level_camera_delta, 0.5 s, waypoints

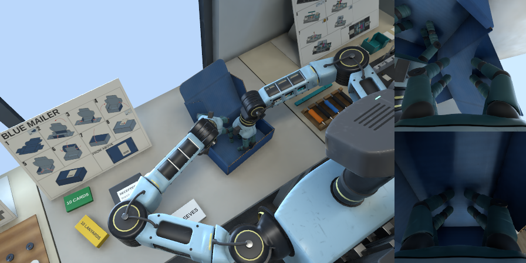R 103 953 530, -15 98 -9, 59 2 -81, 15, tips 19 -17 129, 19 14 128, -19 22 131, -19 -22 131. L 6 844 556, 15 74 66, -98 0 22, 36, tips 18 26 131, 19 -26 131, -19 -25 131, -19 27 131. Base. Camera 1752, -5 85 52, 100 6 0

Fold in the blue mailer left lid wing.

R501504500499500500525t500489503i500515504m500504500r500497500 L525498379470544515570t500534500i500465500m500464500r500564485 B500500500
